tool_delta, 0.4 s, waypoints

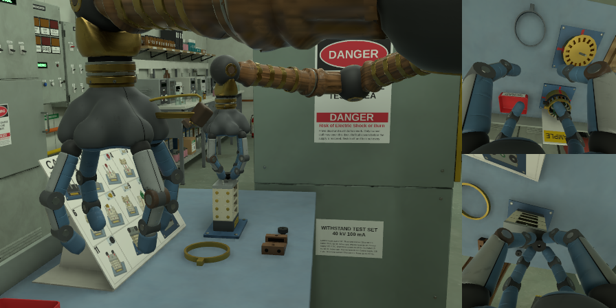R -15 280 1332, 0 100 1, 67 -1 74, 25, tips 0 -21 178, 21 1 178, -1 23 178, -23 0 178. L -145 195 598, 0 100 0, 68 0 -73, 99, tips 0 59 179, 60 0 179, 0 -59 179, -59 0 179. Camera 1274, 0 17 99, 100 2 0

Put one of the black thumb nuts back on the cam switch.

R500500500500500415513t500493501i508499500m501506500r495500501 L500500500500500500501t500500500i500500500m500500500r500500500
